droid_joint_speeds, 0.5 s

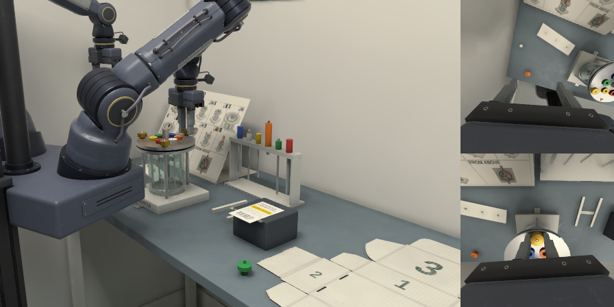R joints 20 45 46 102 -56 66 69, 455 -127 963, -1 0 -100, -26 -96 0, 26. L joints -18 23 -9 95 -18 66 10, 462 185 1071, 0 0 -100, -13 -99 0, 82. Torso joints 567. Base. Camera -710 -932 1290, 84 47 -27, 49 -87 0

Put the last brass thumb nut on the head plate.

[-0.24, -0.13, -0.36, -0.01, 0.23, -0.17, 1.88, 1.00, 0.00, 0.00, 0.00, 0.00, 0.00, 0.00, 0.00, 0.26, 0.001, 0.000, 0.000, 0.000]
